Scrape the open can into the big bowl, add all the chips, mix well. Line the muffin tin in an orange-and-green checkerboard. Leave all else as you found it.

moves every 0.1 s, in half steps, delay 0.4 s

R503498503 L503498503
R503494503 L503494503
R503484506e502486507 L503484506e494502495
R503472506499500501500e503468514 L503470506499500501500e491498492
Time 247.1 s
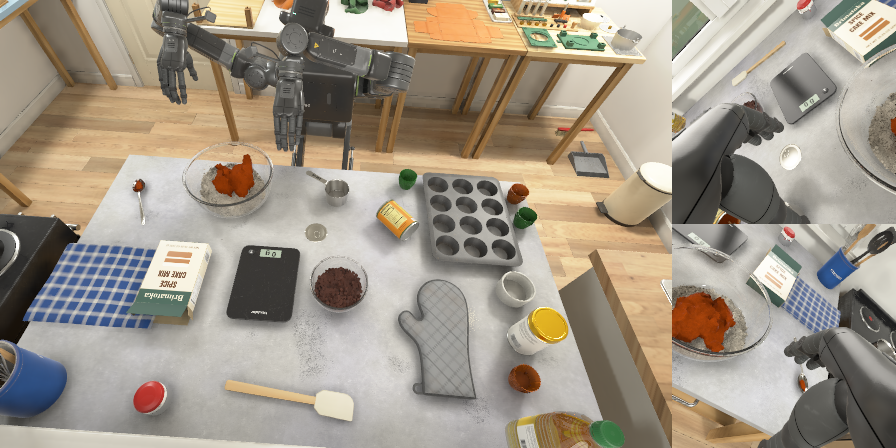C555 R397650477500600500491500400096t515488623i521606624m504606625r487607622l472604602e363642559 L472652435500600500508500600096t515512623i521394624m504394625r487393622l472396602e549630474

R503458506e505452518 L503458506e490488496
R503452506e508444518 L503450506e487478499
R502444504e509438517 L502444504499500499500e483474503
R501444501e508438515 L501446501e485470505
R503446500e507440513 L501450501e489468506
R504454501e505446513 L503456500e492468506
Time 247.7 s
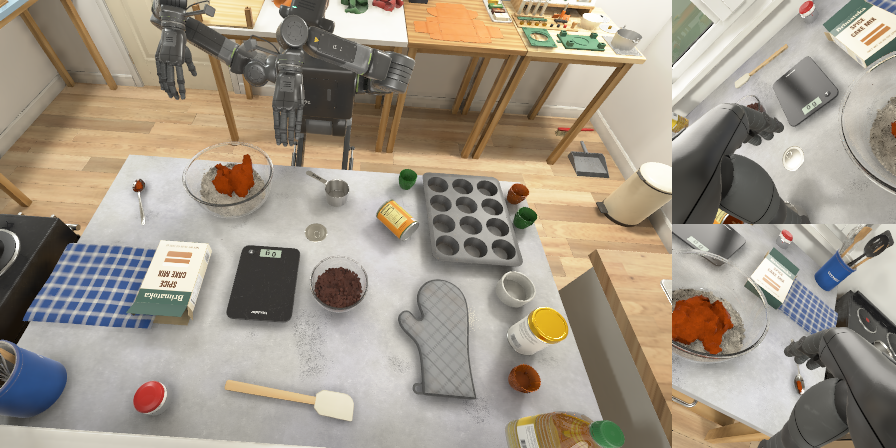C555 R397644478500600500492500400096t515488623i521606624m504606625r487607622l472604602e365633562 L472646436500600500508500600096t515512623i521394624m504394625r487393622l472396602e547627474

R504454501e505448513 L503454500e492466506
R503458500e503450511 L503458500e493468504
R501454499e503448511 L501456501e492466506
R503456500e502450510 L501458501e493466504
R503454500e503448508 L503454500e493464504
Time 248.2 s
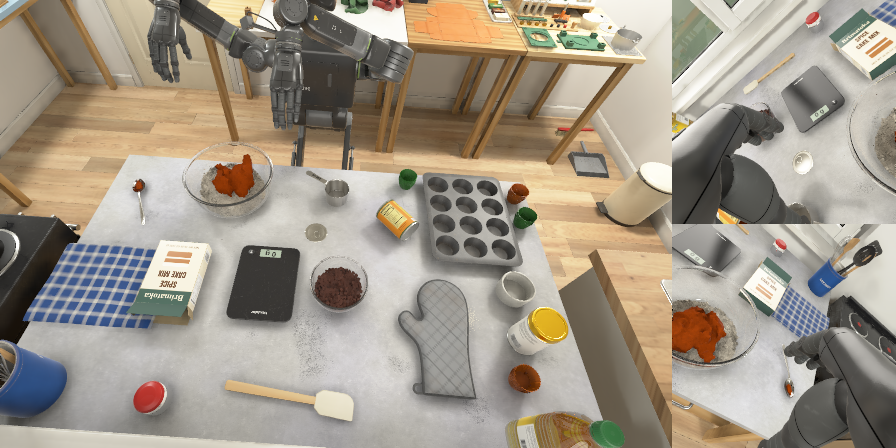C555 R397632479500600500491500400096t515488623i521606624m504606625r487607622l472604602e367618565 L472634436500600499508501600096t515512623i521394624m504394625r487393622l472396602e544619475

R503454500e503448508 L504454498e492466503
R503452500e504446507 L503452500e490464505
R503452500e503448506 L503454500e490466505
R501454499e503450506 L503456500e492466503
R501456499e502452504 L501458499501500501500e490468502
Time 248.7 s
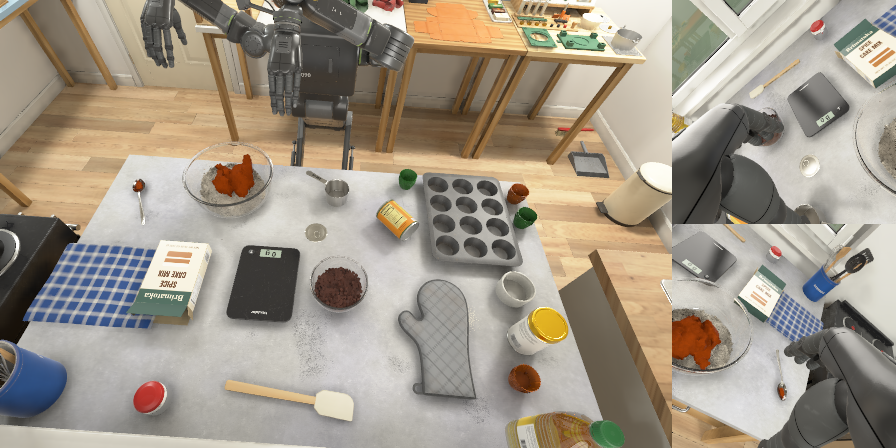C555 R397621478500600500491500400096t515488623i521606624m504606625r487607622l472604602e368604567 L472623436500600499508501600096t515512623i521394624m504394625r487393622l472396602e543611476

R503458500e502452504 L501458499e492468500
R503454500e502450504 L503456500e492466500
R503454500e500450503 L503456500e490466499
R503454500e501452501 L503456500e489468498
R503458500e499456501 L503460500e487474496
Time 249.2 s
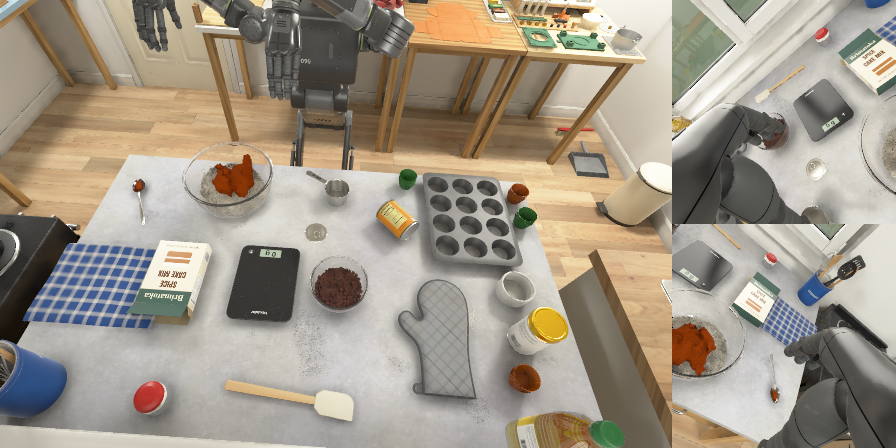C555 R397610478500600500491500400096t515488623i521606624m504606625r487607622l472604602e369592568 L472612435500600500508500600096t515512623i521394624m504394625r487393622l472396602e541603477

R503466500e497460500 L503468500e490480493
R503478500501500499500e497474500 L503478500e489492495
Re499488501 Le489502495
R503498500
hold
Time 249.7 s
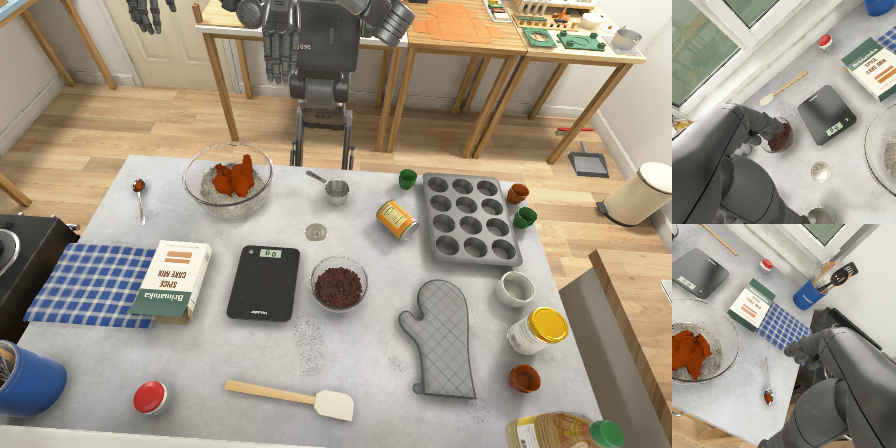C555 R397599478500600500491500400096t515488623i521606624m504606625r487607622l472604602e369580569 L472602435500600500508500600096t515512623i521394624m504394625r487393622l472396602e539596476

L503496503500500500500
hold
hold
hold
R503498500498502496500
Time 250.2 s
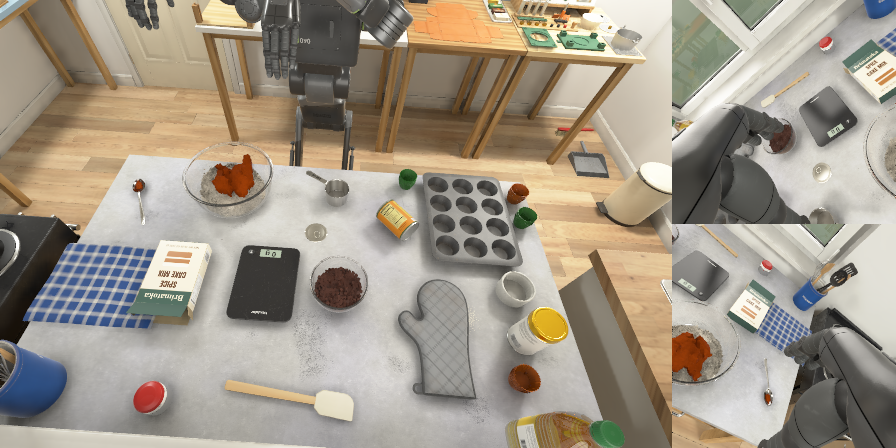C555 R397598477501600500491501400096t515488623i521606624m504606625r487607622l472604602e369578568 L472600435500600500508500600096t515512623i521394624m504394625r487393622l472396602e538596475

R504500498497506489500
R506502497494512480500e492514509
R505502494492516473500
R505500491490520463500e489522514
R508502488490522455500e486526517
R509500484490528447500e485530519
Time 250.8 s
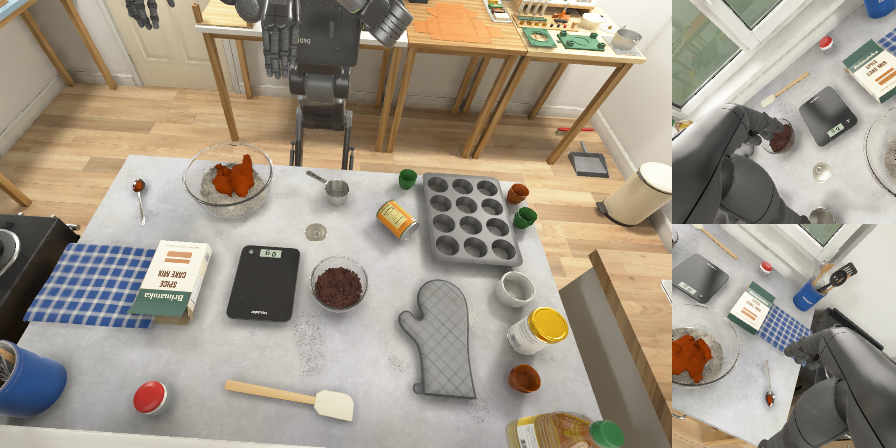C555 R397598477506600499489500401096t515488623i521606624m504606625r487607622l472604602e368580569 L472600435500600500508500600096t515512623i521394624m504394625r487393622l472396602e538596475

R511498483491530437500e482538516
R509496479491532428500e479546516
R509492476493534420500e478550515
R509486473495536412500e479552511
R508484469499536405500e479558505
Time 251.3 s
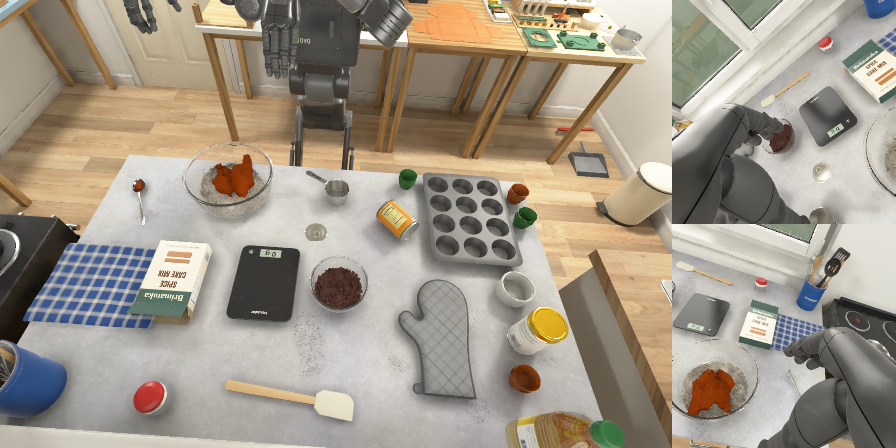C555 R400599473539591487469499405096t515488623i521606624m504606625r487607622l472604602e365586573 L472600435500600500508500600096t515512623i521394624m504394625r487393622l472396602e538596475

R505480466501534397500e479562502
R500478465507530391500e479566496
R497478462511528384500e481564491
R493482461516524381500e484562485
R490484458520520376500e485562478
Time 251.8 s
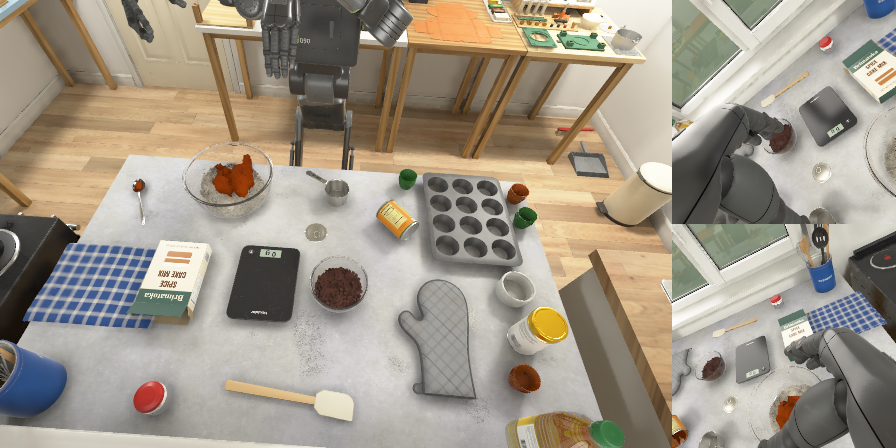C555 R403595465583542464451526417096t515488623i521606624m504606625r487607622l472604602e360599575 L472600435500600500508500600096t515512623i521394624m504394625r487393622l472396602e538596475

R490490455525514375500e486562471
R493500452527510375500e488558464
R496510449532506376500e493552458
R501518449533500377500e496544455
R510530449535496382500e497540448
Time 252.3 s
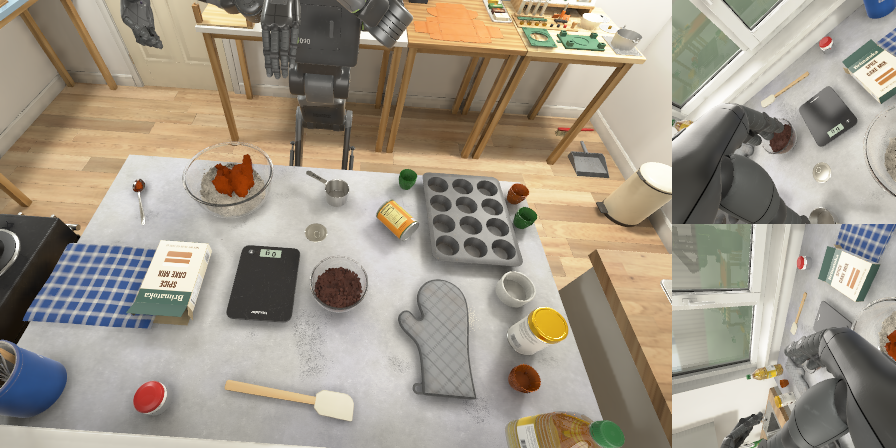C555 R400587455574461445487571431096t515488623i521606624m504606625r487607622l472604602e356614571 L472600435500600500508500600096t515512623i521394624m504394625r487393622l472396602e538596475

R518536449536494386500e501532446 Le499498501
R528540450536492391500
R537544452538490393500
R544550456538490401500e505516445
R548550463536490410500e507510449
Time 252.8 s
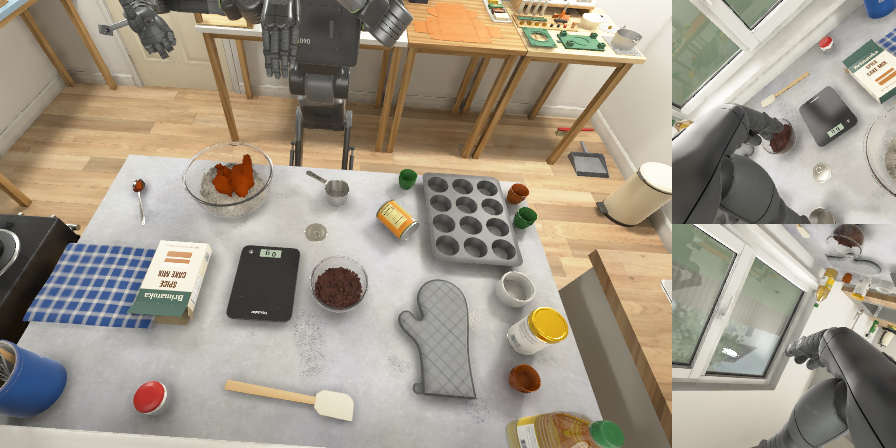C555 R397591441510432428562561451096t515488623i521606624m504606625r487607622l472604602e355626559 L472600435500600500508500600096t515512623i521394624m504394625r487393622l472396602e538596475

R551548469533492418500e508502450
R550548476530494427500e509498456
R550546482529494434500e510494457
R549540486528496441500e510492460
R544536489525498450500e510492463
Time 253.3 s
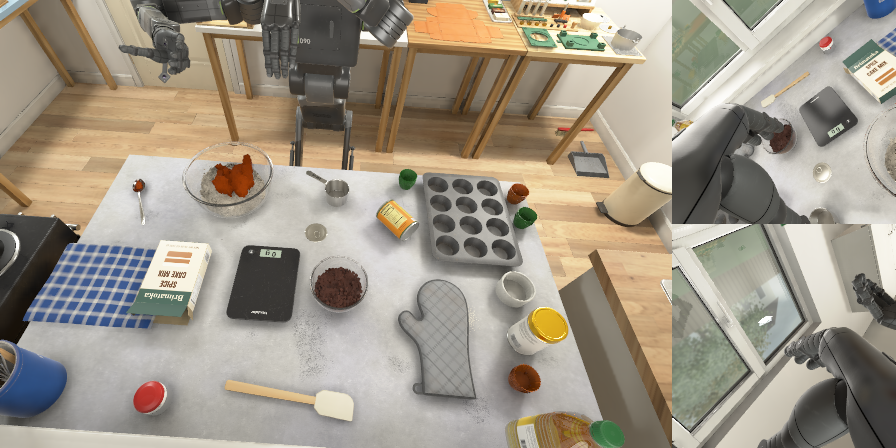C555 R404605429470467411594502467096t515488623i521606624m504606625r487607622l472604602e357629545 L472600435500600500508500600096t515512623i521394624m504394625r487393622l472396602e538596475

R537530493521498457500e510488469
R531528496517500464500e506494479
R525518499513500474500e508490480
R521514498511500480500e504494487
R514510500507500487500e504496490
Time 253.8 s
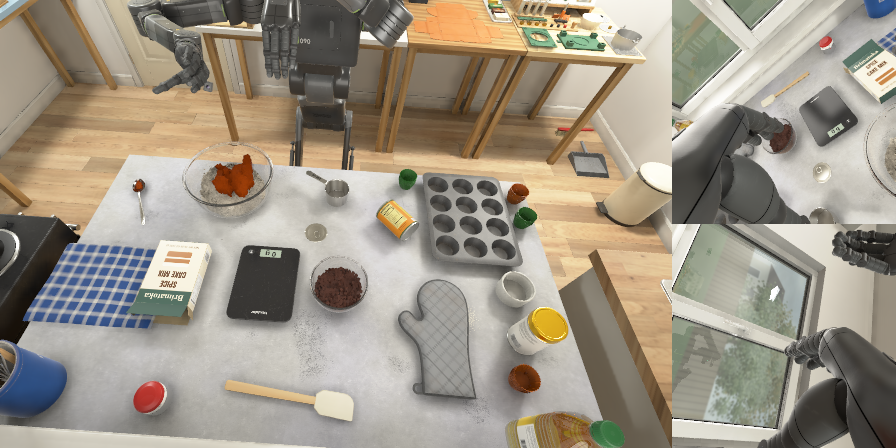C555 R415618424465507406586462466096t515488623i521606624m504606625r487607622l472604602e359627535 L472600435500600500508500600096t515512623i521394624m504394625r487393622l472396602e538596476

R510504501
R506500503501500499500
hold
hold
hold
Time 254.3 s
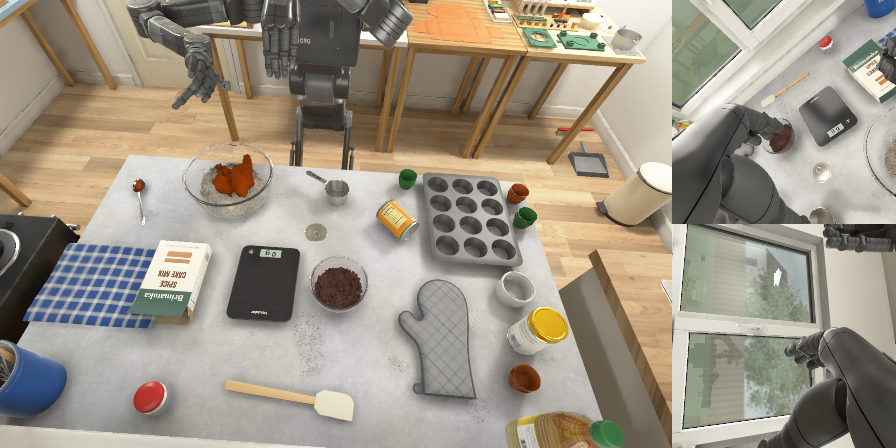C555 R419623423468522408577449461096t515488623i521606624m504606625r487607622l472604602e360626532 L472600435500600500508500600096t515512623i521394624m504394625r487393622l472396602e538596476

hold
hold
R504496504
R506494505
hold
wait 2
